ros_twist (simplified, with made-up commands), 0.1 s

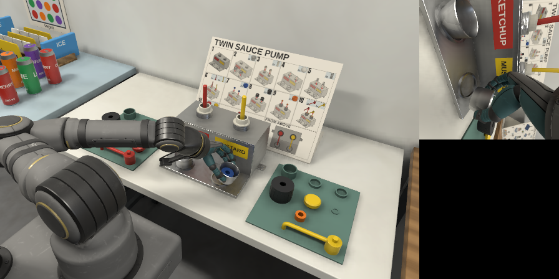R 425 -72 54, 7 -59 -80, 99 12 0, 45, tips 13 9 105, 20 66 105, 6 67 105. Base. Camera -136 -322 616, 70 38 -60, 49 -87 2

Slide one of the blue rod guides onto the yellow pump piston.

twist: {linear: {x: -0.015, y: -0.046, z: 0.000}, angular: {x: 0.66, y: 0.05, z: -0.19}}
gripper: {position: 0.030}
thumb: {thumb_x: 0.000, thumb_y: 0.000, thumb_z: 0.000}
index: {index_x: 0.000, index_y: 0.000, index_z: 0.000}
middle: {middle_x: 0.000, middle_y: 0.000, middle_z: 0.000}
cmd_vel: {linear: {x: 0.000, y: 0.000}, angular: {z: 0.00}}
